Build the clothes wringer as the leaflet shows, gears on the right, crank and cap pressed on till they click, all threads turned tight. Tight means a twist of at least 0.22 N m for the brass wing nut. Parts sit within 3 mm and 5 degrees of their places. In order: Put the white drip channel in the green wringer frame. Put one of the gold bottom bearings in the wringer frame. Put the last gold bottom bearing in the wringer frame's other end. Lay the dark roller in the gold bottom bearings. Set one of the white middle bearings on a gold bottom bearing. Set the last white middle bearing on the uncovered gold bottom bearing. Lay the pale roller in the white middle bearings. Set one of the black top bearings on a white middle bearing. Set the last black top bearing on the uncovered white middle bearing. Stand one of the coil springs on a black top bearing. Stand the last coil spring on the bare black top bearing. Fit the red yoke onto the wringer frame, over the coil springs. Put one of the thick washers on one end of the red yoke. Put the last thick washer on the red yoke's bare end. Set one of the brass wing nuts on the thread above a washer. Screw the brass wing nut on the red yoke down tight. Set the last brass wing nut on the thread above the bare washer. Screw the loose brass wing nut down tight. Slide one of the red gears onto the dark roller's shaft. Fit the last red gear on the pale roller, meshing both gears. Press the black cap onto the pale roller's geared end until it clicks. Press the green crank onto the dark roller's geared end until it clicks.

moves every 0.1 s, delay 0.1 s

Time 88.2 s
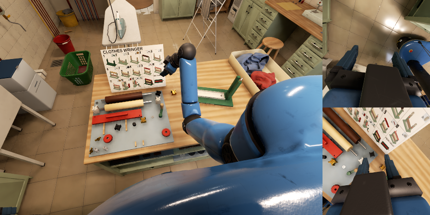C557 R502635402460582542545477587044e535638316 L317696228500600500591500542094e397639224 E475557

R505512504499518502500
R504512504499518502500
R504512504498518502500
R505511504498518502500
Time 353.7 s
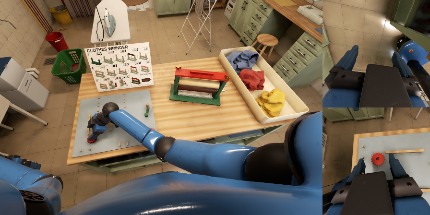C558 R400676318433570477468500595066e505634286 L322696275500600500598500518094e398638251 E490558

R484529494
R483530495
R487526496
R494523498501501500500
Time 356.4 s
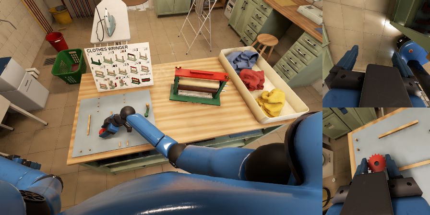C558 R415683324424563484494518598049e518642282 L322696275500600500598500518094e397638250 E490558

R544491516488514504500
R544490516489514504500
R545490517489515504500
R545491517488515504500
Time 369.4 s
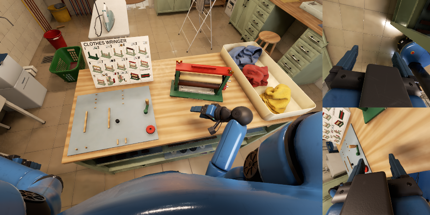C558 R543654339448571548578562492066e547652247 L322696275500600500598500518094e398638250 E490558

R463506488510489489500
R463506489509489489500
R463507490509489490500
R463507490509489490500
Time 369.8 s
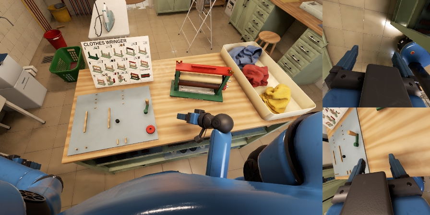C558 R526657334452572550587547514066e548649233 L322696275500600500598500518094e398638251 E490558

R462507490510489490500
R462508490510490490500
R462508489509490490500
R462507490509489490500
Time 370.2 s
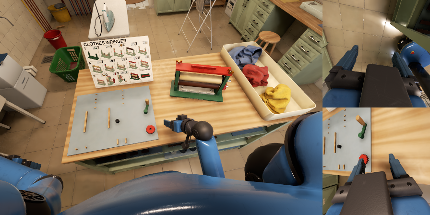C558 R509660329456572553589529535066e560648228 L322696275500600500598500518094e398638251 E490558

R462507491509489490500
R462507491509489490500
R468506491508491492500
R475504493506493494500
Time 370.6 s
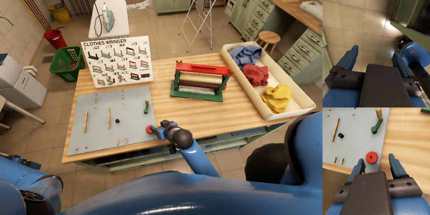C558 R492664325459571556585508552066e568648236 L322696275500600500598500518094e398638250 E490558

R486502496503496496500
hold
hold
hold
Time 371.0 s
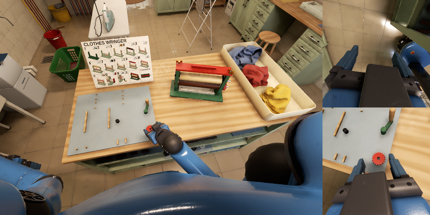C558 R485665323459571558582499558066e568649241 L322696275500600500598500518094e398638250 E490558

hold
hold
R500500500
R500501500
hold
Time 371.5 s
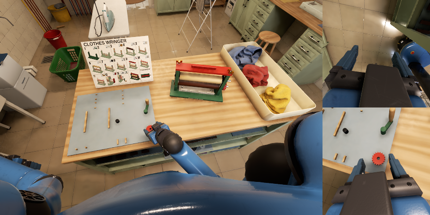C558 R485665323459571558582500558066e568649240 L322696275500600500598500518094e398638250 E490558

hold
hold
R496514509500502500500
R491528518500505500500
R491529516500505500500
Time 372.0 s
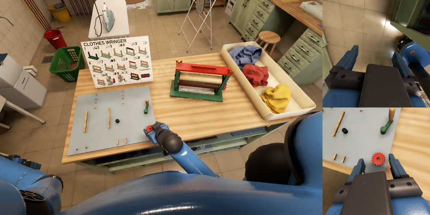C558 R485668324460571558582500557066e567650241 L322696275500600500598500518094e398638251 E490558

R494525510
R498522504500501500500
R500518501
R500510499
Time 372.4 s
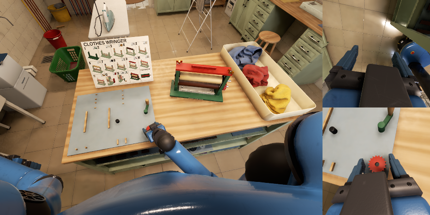C558 R482680329463571560585500552066e564650243 L322696275500600500598500518094e398638250 E490558

hold
R500500500
hold
R500500500500500500475
hold
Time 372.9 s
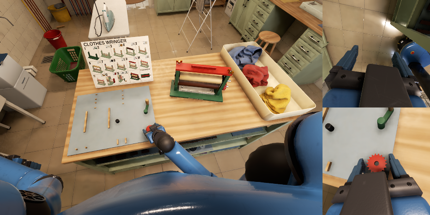C558 R482682329463571560585500552066e565650243 L322696275500600500598500518094e398638250 E490558

hold
hold
hold
hold
hold
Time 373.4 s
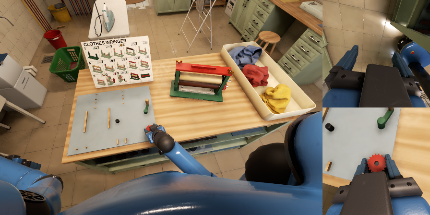C558 R482682329463571560585500552049e565650243 L322696275500600500598500518094e398638250 E490558

hold
R503486501499501501490
R509474502498503502500
R521473504495507505500
R534476507493511508500
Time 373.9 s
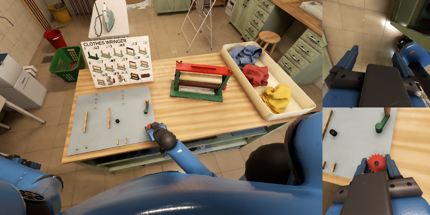C558 R485675330463571560587503549049e564650242 L322696275500600500598500518094e398638250 E490558

R540478508492513509500
R541479509491514509500
R540480509491514509500
R540480509491514509500
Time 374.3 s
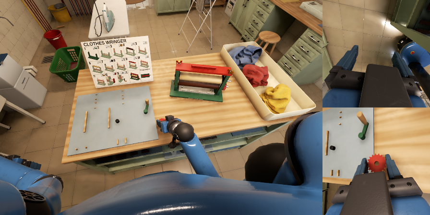C558 R502666334464574557593522530049e562650236 L322696275500600500598500518094e398638251 E490558

R540480509491514509500
R540480509491514509500
R540480510491514509500
R541482511491514509500
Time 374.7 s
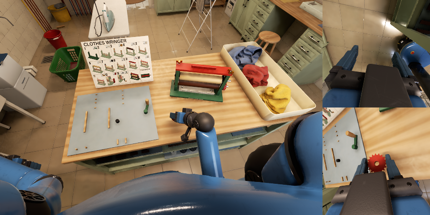C558 R520657338465577553592538506049e554650237 L322696275500600500598500518094e398638250 E490558

R541485512492514509500
R540487514492514509500
R540489515491514509500
R541491516491514509500
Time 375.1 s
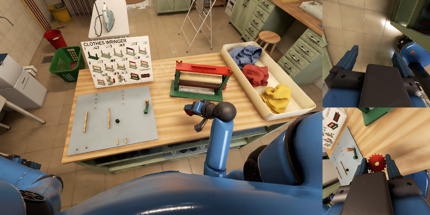C558 R538650343465579550585550482049e549652248 L322696275500600500598500518094e398638250 E490558

R541494518492514510500
R540496519492515510500
R540497520492515509500
R541499521493514509500
